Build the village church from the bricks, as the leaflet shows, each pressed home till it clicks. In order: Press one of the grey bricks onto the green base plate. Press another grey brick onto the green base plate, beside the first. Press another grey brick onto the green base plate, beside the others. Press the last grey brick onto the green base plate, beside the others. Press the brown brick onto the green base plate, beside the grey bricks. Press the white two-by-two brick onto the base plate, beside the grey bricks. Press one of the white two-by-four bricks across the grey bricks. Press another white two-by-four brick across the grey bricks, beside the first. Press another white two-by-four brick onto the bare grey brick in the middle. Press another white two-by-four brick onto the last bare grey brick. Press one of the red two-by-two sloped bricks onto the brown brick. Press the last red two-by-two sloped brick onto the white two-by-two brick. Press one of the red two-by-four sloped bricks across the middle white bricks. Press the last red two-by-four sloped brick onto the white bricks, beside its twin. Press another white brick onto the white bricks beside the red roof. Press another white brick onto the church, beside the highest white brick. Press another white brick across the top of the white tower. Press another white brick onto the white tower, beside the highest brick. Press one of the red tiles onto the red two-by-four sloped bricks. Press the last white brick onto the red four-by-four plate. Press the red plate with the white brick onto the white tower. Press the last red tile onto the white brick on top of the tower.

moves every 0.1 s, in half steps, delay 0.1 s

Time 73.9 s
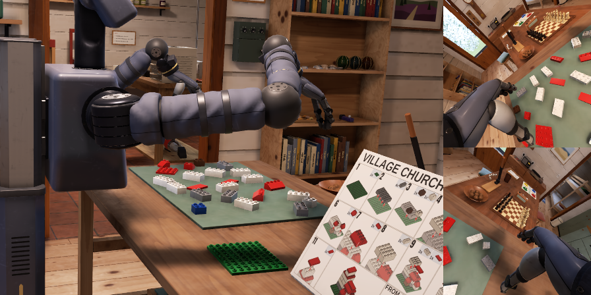C511 R558559650500600500593500538096t515488623i521606624m504606625r487607622l472604602e531537564 L476567745500600500407500462096t515512623i521394624m504394625r488393622l472396602e391569745

hold
B496500500
B485500500
B471500500
B459500500
B449500500
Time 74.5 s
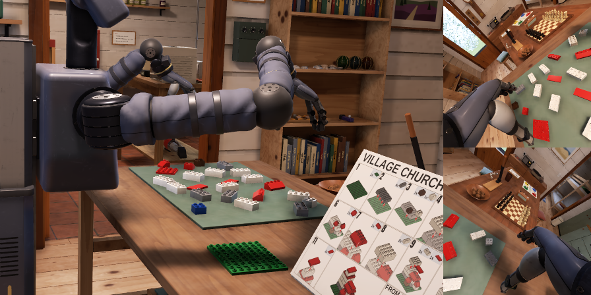C511 R548560646500600500593501538096t515488623i521606624m504606625r487607622l472604602e521537560 L466568742500600500407500462096t515512623i521394624m504394625r488393622l472396602e381569740

B442500500
B439500500
B440500500
B445500501
B453500501
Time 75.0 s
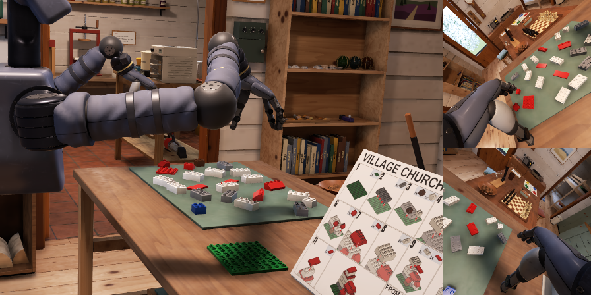C511 R521559635500600500593500538096t515488623i521606624m504606625r487607622l472604602e497537550 L439567730500600500407500462096t515512623i521394624m504394625r488393622l472396602e358569731

B465500500
B478500500
B492500498
B504500489
B512500474
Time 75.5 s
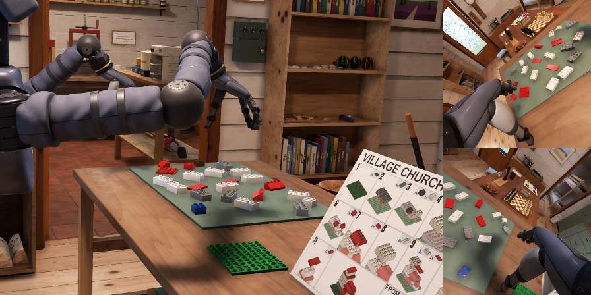C511 R509559629500600500593500538096t515488623i521606624m504606625r487607622l472604602e482537544 L427567725500600500407500462096t515512623i521394624m504394625r488393622l472396602e343569725

R505504498 L507502499 B517499458
R504502495 B521499445
R503500493 L504498495 B525498436
B527498431
B527498431
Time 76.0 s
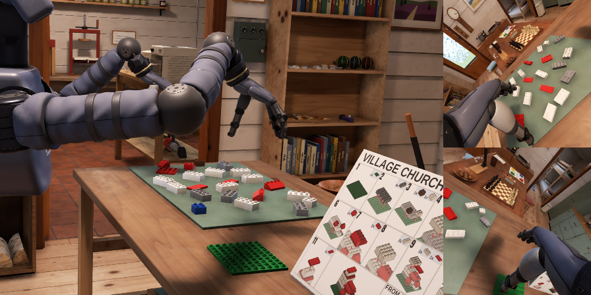C511 R527559600500600500599500517096t515488623i521606624m504606625r487607622l472604602e482537522 L468567711500600500401500483096t515512623i521394624m504394625r488393622l472396602e385569729

B526498436
B523499443
B518499454
B513499467
R496498504 L494498504 B507500483
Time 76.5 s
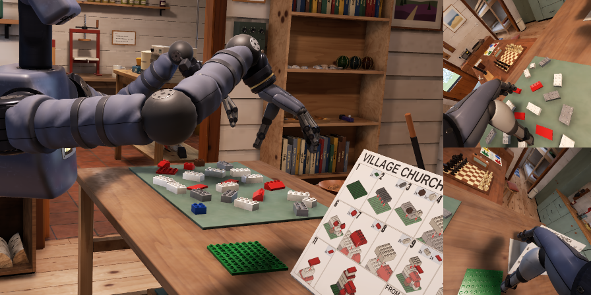C511 R537560572500600500600500498096t515488623i521606624m504606625r487607622l472604602e478537505 L500568693500600500400500502096t515512623i521394624m504394625r488393622l472396602e419569726

R498498506
hold
hold
R500500498
hold
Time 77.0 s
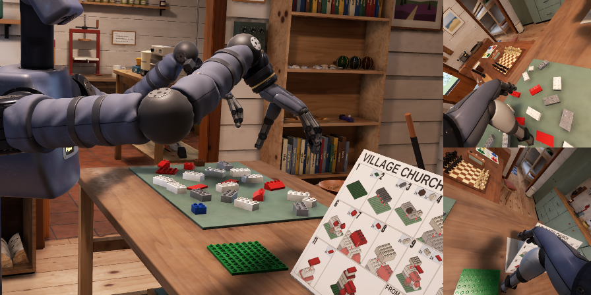C511 R537559571500600500600500497096t515488623i521606624m504606625r487607622l472604602e477537503 L501567692500600500400500503096t515512623i521394624m504394625r488393622l472396602e424569725

L500500500
hold
hold
hold
hold
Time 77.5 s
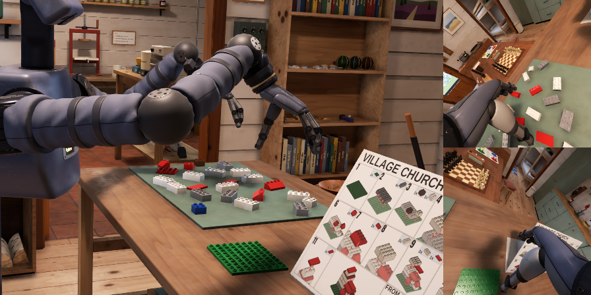C511 R537559571500600500600500497096t515488623i521606624m504606625r487607622l472604602e477537503 L502567691500600500400500503096t515512623i521394624m504394625r488393622l472396602e424569725

E512494
E539482
E573466
E599453
E609448
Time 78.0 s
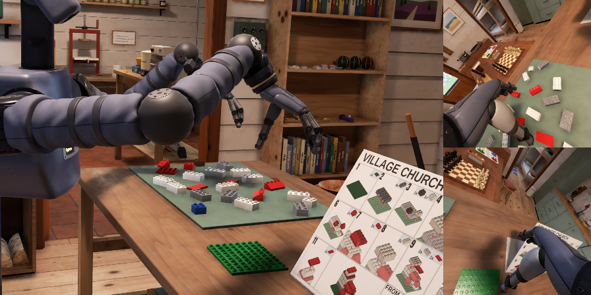C511 R537559571500600500600500497096t515488623i521606624m504606625r487607622l472604602e477537503 L502567691500600500400500503096t515512623i521394624m504394625r488393622l472396602e424569725

E598454
E568468
hold
hold
hold
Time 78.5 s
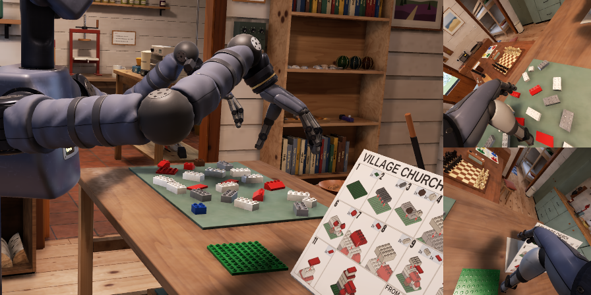C511 R537559571500600500600500497096t515488623i521606624m504606625r487607622l472604602e477537503 L502567691500600500400500503096t515512623i521394624m504394625r488393622l472396602e424569725

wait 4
Lm500503500
Li498500500m500520498r500513502l500503502
Li496500500m500547483r500540494l502524507
Li495500500m502556459r502562468l506556494
Li496500500m502541454r502552450l507562465
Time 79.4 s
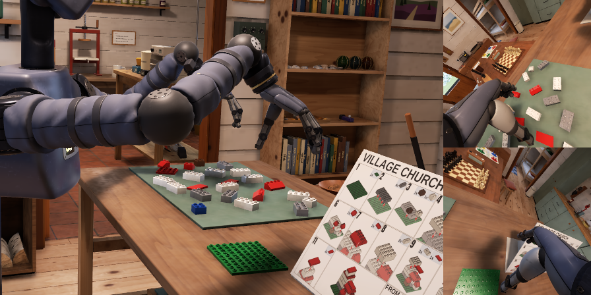C511 R537559571500600500600500497096t515488623i521606624m504606625r487607622l472604602e477537503 L502567691500600500400500503092t515512623i519394624m504416622r487409623l472402605e424569725

Lm502517466r502526453l504540454
Lr501505473l502511463
Ll500499487
Lt500499500i500505501r500500496l501499494
R494496485 L500500510500492500500t500495501i500509501m500500499
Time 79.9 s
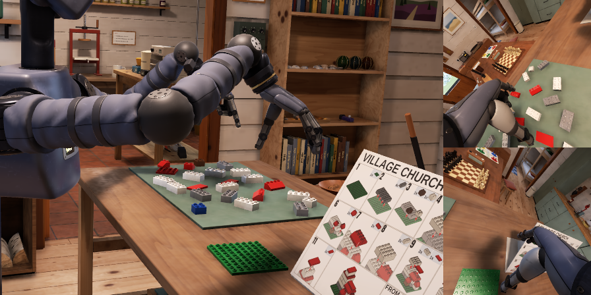C511 R537559571500600500600500497096t515488623i521606624m504606625r487607622l472604602e477537503 L502567691500600500400500503072t515512623i515395624m506456575r490460567l478462562e424569725

R485492466 L503504525500482500500r500500499
R476486442 L503506542500468500500t500494502i500504501
R470480424 L505508556500458500500t500495501
R461478410 L505510569500450500500t500496500
R455476400 L506510578502444501500
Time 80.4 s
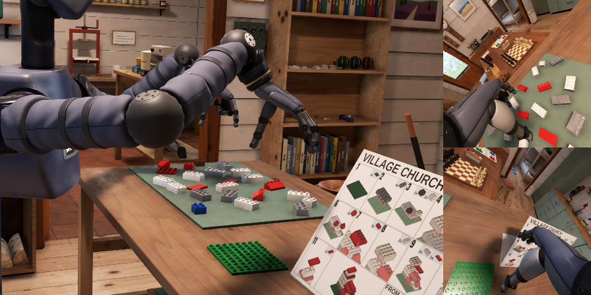C511 R532556557500600500600500497096t515488623i521606624m504606625r487607622l472604602e470537489 L503569702500600499403500477060t515505625i515403626m506456574r490460566l479461559e421569726

R451476395 L508514579502440501500e487482508
R447478394 L508522582503440500500e483468509
R443482396 L508534582503440500500e487472508
R442482398 L507544580500440500500e492488504
R439484398 L508552582500440500500e507506498
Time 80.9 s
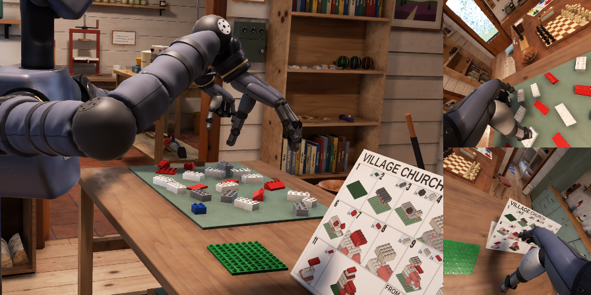C511 R519551532501600500600499497096t515488623i521606624m504606625r487607622l472604602e455539472 L505574721500600500425500434058t515503624i515404626m506456574r490460566l479461559e418564727

R437486402 L508558582503440500500
R434488402 L509558580503442500500
R431490402 L509556580502442501500
R429492406 L509552580500440500500
R426492409 L509546580501440498500
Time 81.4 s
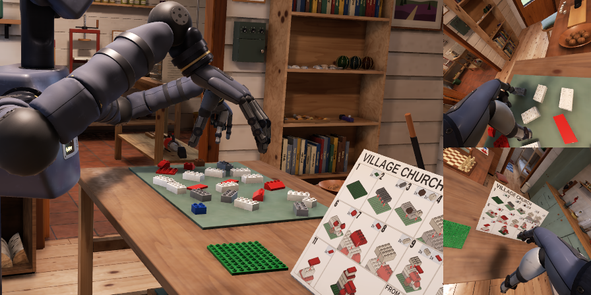C511 R502547505500600500600500497096t515488623i521606624m504606625r487607622l472604602e429542457 L507589743500600499471499404058t515503624i515404626m506456574r490460566l479461559e424569725

R423494409 L508542582503440500500
R422496411 L508538582502440501500
R420498414 L509536574502444501500
R420500414 L511536568503448500500
R425500423 L507538553503460500500
